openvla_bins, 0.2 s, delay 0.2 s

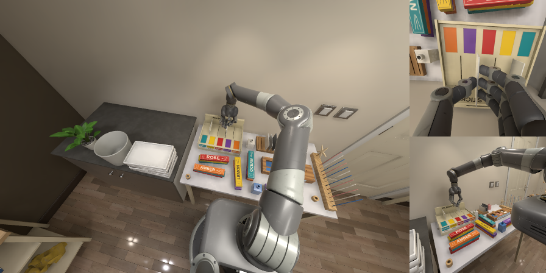R 169 -95 1016, 1 60 80, -98 -17 14, 0, tips 0 -12 175, 30 10 178, 0 9 178, -30 9 177. Base. Camera 950, 0 -61 -79

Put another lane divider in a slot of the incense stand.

117 130 140 129 126 129 1 128 128 128 128 128 128 128 128 128 128 128 128 128 128 128
